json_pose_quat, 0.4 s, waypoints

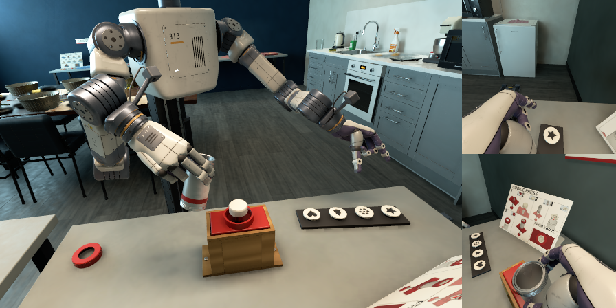R 500 -243 257, -1 53 -85, 100 2 1, 47, tips 15 16 124, 23 78 125, 6 79 125, -10 43 56, -22 41 51. L 686 191 169, 58 -16 -80, -26 -97 0, 72, tips 15 12 123, 15 -106 124, 6 -43 74, -10 -40 66, -21 -39 60. Base. Camera 874 -459 509, -69 56 -46, 66 75 -6
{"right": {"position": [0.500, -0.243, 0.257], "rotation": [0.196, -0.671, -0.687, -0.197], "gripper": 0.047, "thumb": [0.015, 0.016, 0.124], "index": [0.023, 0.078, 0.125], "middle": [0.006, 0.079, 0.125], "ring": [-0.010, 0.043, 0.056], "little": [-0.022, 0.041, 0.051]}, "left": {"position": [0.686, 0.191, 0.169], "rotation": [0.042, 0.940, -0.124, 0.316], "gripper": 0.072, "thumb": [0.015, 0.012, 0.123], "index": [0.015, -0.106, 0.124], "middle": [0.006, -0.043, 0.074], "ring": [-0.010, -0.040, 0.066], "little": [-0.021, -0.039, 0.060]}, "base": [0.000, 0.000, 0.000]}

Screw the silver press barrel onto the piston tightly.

{"right": {"position": [0.533, -0.212, 0.282], "rotation": [0.247, -0.703, -0.595, -0.300], "gripper": 0.032, "thumb": [0.018, 0.051, 0.114], "index": [0.022, 0.059, 0.122], "middle": [0.006, 0.062, 0.120], "little": [-0.021, 0.041, 0.052]}, "left": {"position": [0.686, 0.190, 0.168], "gripper": 0.071, "index": [0.016, -0.106, 0.124], "little": [-0.021, -0.040, 0.061]}, "base": [0.000, 0.000, -0.001]}
